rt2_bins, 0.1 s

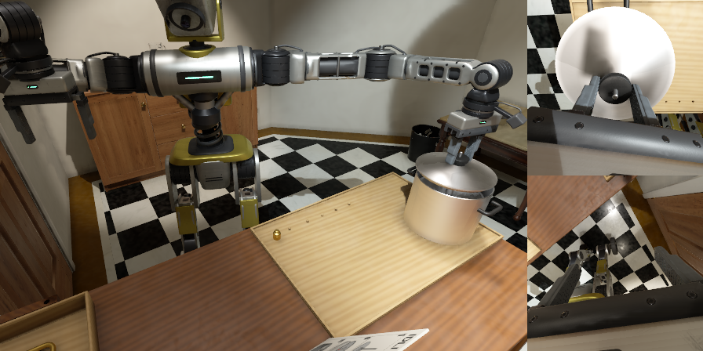R 340 -280 368, 0 0 -100, 0 -100 0, 110. L 357 647 235, 0 0 -100, 14 -99 0, 45. Base. Camera 968 60 638, -83 11 -55, 14 99 -2

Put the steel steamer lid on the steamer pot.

0 128 128 128 128 128 128 0 128 130 125 128 128 128 174 128 128 128
